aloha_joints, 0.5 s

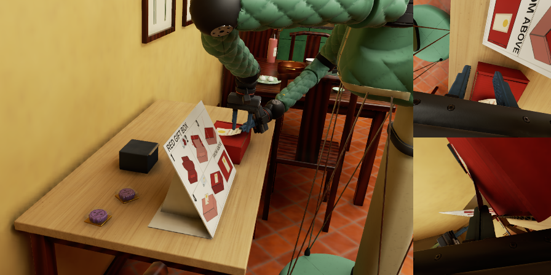R joints 12 53 -66 120 -71 -9 33, 493 -60 99, 55 81 -22, -39 2 -92, 0. L joints 89 39 -126 132 62 -64 7, 482 120 174, 1 0 -100, 100 -4 1, 40. Torso joints 878. Base. Camera 341 1454 696, 18 -90 -39, -97 -22 6
[1.557, 0.685, -2.201, 2.300, 1.082, -1.123, 0.123, 0.36, 0.202, 0.917, -1.156, 2.095, -1.230, -0.163, 0.572, 0.00, 0.878, 0.000, 0.000, 0.000]

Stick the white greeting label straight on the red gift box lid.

[1.557, 0.685, -2.201, 2.300, 1.082, -1.123, 0.123, 0.36, 0.196, 0.914, -1.149, 2.091, -1.240, -0.156, 0.579, 0.12, 0.877, 0.000, 0.000, 0.000]
